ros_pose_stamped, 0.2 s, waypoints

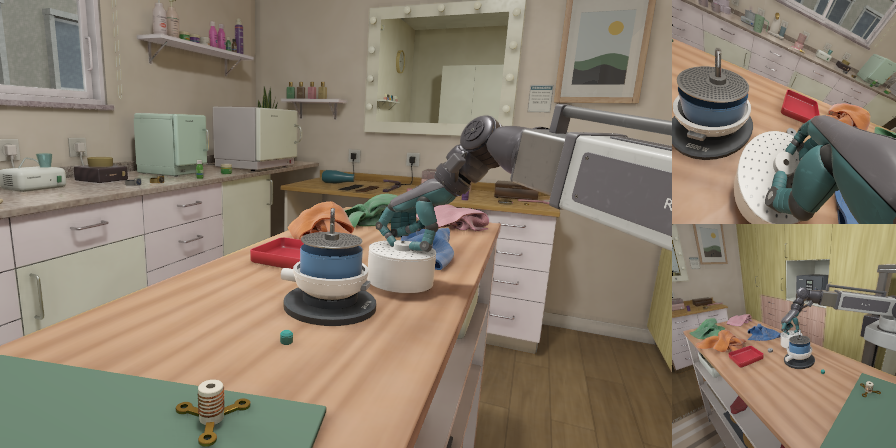R 565 -322 69, 4 25 -97, 98 -21 -1, 7, tips 18 28 104, 18 67 105, 7 33 71, -8 28 65, -17 31 56. Base. Camera 368 434 284, 39 -90 -22, -92 -40 3
pose: {position: {x: 0.5649, y: -0.3221, z: 0.0687}, orientation: {x: -0.772, y: -0.622, z: -0.094, w: 0.085}}
gripper: {position: 0.0070}
thumb: {thumb_x: 0.0177, thumb_y: 0.0279, thumb_z: 0.1045}
index: {index_x: 0.0176, index_y: 0.0673, index_z: 0.1045}
middle: {middle_x: 0.0069, middle_y: 0.0326, middle_z: 0.0708}
ring: {ring_x: -0.0077, ring_y: 0.0277, ring_z: 0.0648}
little: {little_x: -0.0166, little_y: 0.0311, little_z: 0.0564}
base: {forward: 0.0000, left: 0.0000, turn_left: 0.000}

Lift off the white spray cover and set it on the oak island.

pose: {position: {x: 0.5654, y: -0.3226, z: 0.0593}, orientation: {x: -0.773, y: -0.621, z: -0.089, w: 0.093}}
gripper: {position: 0.0000}
thumb: {thumb_x: 0.0181, thumb_y: 0.0375, thumb_z: 0.1007}
index: {index_x: 0.0187, index_y: 0.0589, index_z: 0.1010}
middle: {middle_x: 0.0069, middle_y: 0.0327, middle_z: 0.0708}
ring: {ring_x: -0.0078, ring_y: 0.0277, ring_z: 0.0638}
little: {little_x: -0.0162, little_y: 0.0312, little_z: 0.0569}
base: {forward: 0.0000, left: 0.0001, turn_left: 0.000}
